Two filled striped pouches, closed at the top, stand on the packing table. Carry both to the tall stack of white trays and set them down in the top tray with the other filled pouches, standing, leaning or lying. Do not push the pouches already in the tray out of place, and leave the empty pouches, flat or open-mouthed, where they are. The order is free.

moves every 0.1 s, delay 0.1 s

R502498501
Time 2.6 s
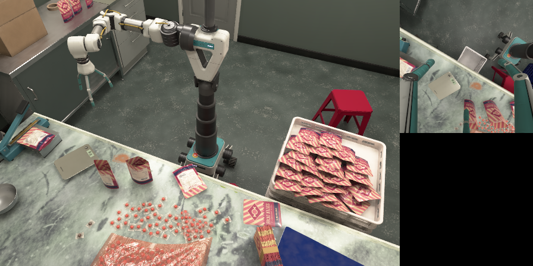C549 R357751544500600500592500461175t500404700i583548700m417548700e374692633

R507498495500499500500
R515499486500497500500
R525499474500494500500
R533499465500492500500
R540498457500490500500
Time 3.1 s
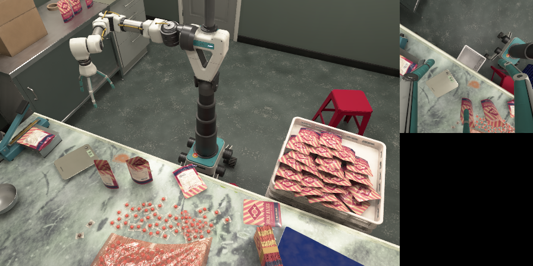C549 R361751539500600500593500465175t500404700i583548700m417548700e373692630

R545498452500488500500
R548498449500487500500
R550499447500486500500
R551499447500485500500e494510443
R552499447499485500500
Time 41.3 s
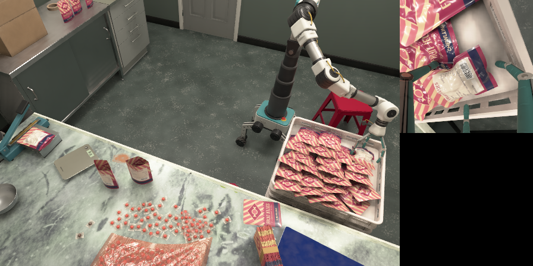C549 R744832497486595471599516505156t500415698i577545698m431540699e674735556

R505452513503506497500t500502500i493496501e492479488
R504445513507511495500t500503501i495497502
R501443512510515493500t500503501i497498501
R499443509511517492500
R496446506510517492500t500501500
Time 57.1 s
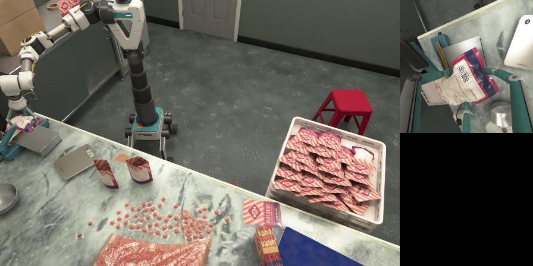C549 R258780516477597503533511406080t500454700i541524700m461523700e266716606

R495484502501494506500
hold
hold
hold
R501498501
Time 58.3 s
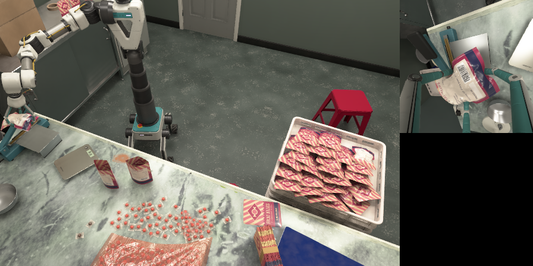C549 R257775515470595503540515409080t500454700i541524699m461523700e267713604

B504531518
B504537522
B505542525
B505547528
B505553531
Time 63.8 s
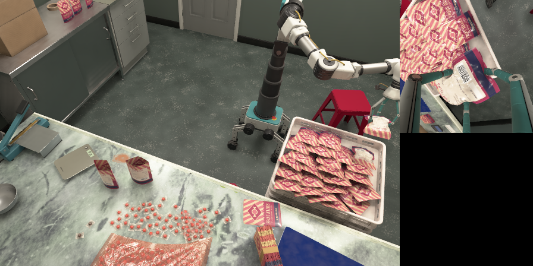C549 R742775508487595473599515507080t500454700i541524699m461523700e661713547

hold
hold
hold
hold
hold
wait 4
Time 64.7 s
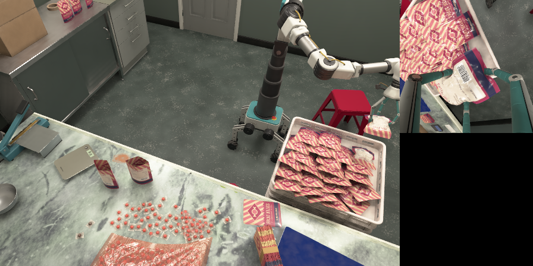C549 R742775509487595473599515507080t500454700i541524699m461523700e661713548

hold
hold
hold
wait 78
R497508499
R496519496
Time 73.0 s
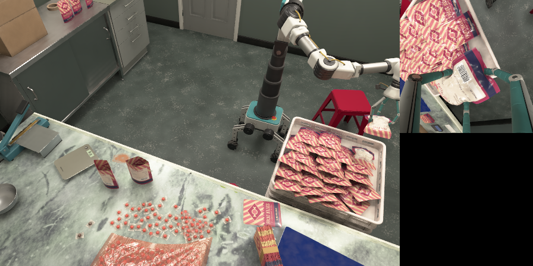C549 R742775509487595473599515507080t500454700i541524699m461523700e661713548

R493533492
R493541490
R491549488499501500500
R490553487
R490555488
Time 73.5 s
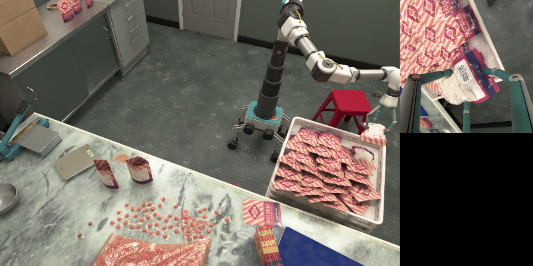C549 R740788505487595473599516506080t500454700i541524699m461523700e660718548

R491555489
R493551492e505518508
R495547495e507516508
R497541498
R498537501
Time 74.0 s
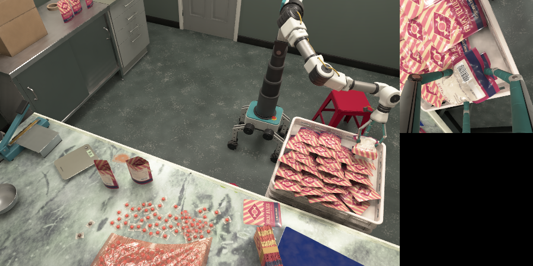C549 R737811500486595472599516505080t500454700i541524699m461523700e661726551

R499531502
R499526502
R500521502
R499516501
R499509501
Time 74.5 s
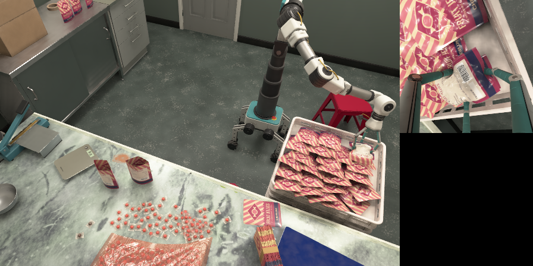C549 R736825500486595472599516506080t500454700i541524699m461523700e663731554

hold
hold
hold
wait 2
Rt500499500i500499500m499500500
Rt500486501i511506501m488507501
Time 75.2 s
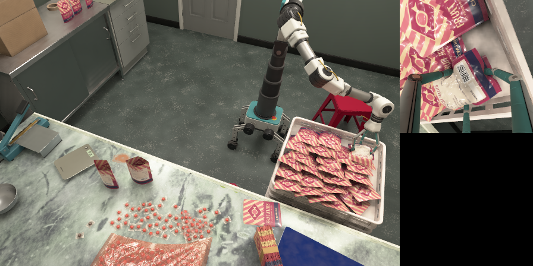C549 R736827500487595472599516506079t500454700i541524699m461523700e664732555

Rt500471501i524514501m474515501
Rt500469499i527515499m471516499
Ri518510499
hold
Rt500498500
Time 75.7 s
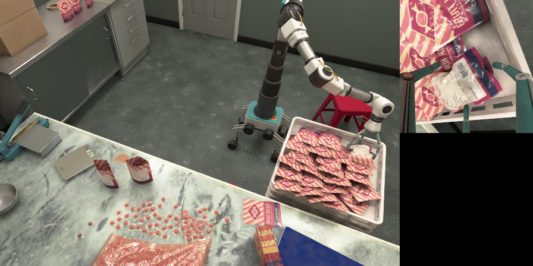C549 R736827500487595472599516506150t500419699i571541700m430540699e664732555

hold
R500495503
R501488505
R503477507
R504467510
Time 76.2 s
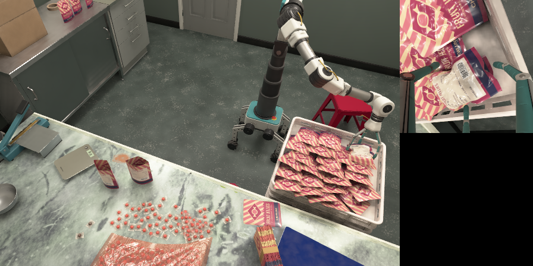C549 R737826500486595472599516506152t500418699i572541700m429541699e664732555

R504457512
R504449513
R504445512e495480491
R503445509e497478491
R502448507
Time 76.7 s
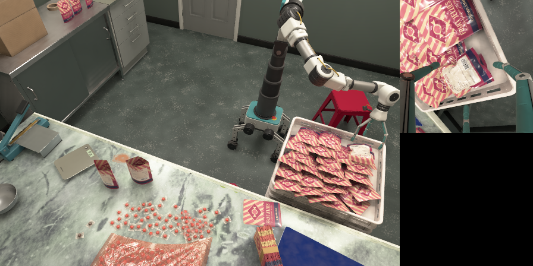C549 R739808504487595472599515506152t500418699i572541700m429541699e660726551

R501454505
R501460504
R501467504
R500475503
R499484502
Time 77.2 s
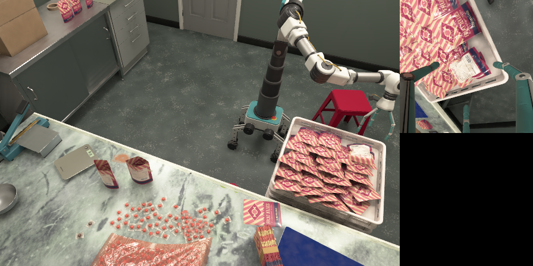C549 R740791506487595472599515506152t500418699i572541700m429541699e659719548

hold
hold
hold
hold
hold
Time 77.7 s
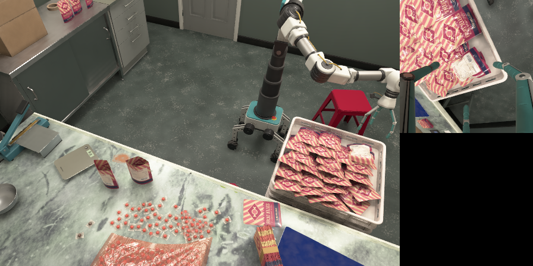C549 R739788506487595472599516506152t500418699i572541700m429541699e659718548

hold
hold
hold
hold
hold
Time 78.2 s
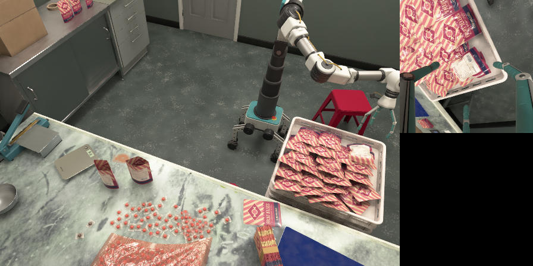C549 R739788506487595472599516506152t500418699i572541700m429541699e659718548

done
